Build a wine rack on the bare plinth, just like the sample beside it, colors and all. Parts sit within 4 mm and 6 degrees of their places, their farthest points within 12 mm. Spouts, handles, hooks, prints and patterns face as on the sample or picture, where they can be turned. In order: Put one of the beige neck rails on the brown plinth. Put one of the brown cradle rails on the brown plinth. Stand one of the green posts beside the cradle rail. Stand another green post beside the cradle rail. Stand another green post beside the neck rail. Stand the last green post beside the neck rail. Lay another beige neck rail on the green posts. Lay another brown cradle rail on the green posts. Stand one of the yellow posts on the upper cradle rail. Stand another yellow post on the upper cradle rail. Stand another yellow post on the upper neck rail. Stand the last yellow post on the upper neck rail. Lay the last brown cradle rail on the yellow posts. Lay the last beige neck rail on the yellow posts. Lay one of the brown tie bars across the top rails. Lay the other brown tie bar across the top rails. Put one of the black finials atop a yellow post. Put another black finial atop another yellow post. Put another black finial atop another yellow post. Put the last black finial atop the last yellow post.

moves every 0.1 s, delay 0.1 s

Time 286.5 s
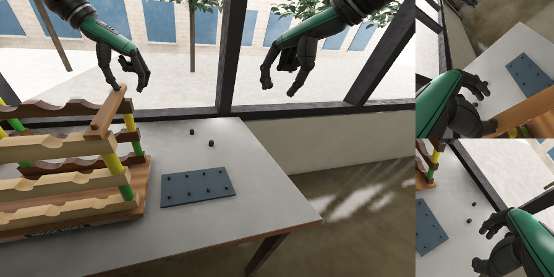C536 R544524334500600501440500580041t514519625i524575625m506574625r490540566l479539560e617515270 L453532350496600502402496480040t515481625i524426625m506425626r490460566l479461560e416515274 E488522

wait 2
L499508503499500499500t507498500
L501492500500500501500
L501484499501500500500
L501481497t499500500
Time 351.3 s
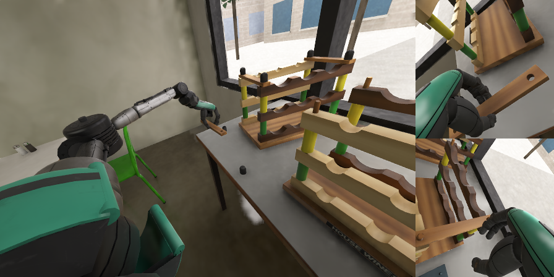C533 R615525244501600500540500592041t514519625i524575625m506574625r490540566l479539560e594516149 L492586409499600500410499455023t516472624i524435625m506435625r490458557l478459551e425537331 E550524

B534522499
B532520499
B527517499
B520512499
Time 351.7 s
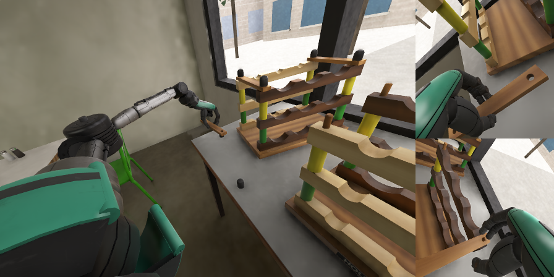C533 R615525244500600499540500592041t514519625i524575625m506574625r490540566l479539560e593516146 L492587408499600499411499455023t516473624i524435625m506435625r490458556l478458551e424537327 E550524

B510507499
hold
hold
hold
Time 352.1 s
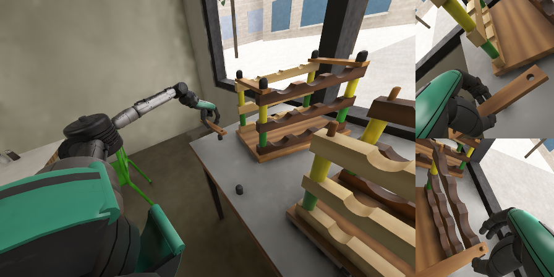C533 R615525244500600499540500592041t514519625i524575625m506574625r490540566l479539560e594516148 L492587409499600500411499455023t516473624i524435625m506435625r490458556l478458551e425537329 E550524

hold
hold
hold
hold
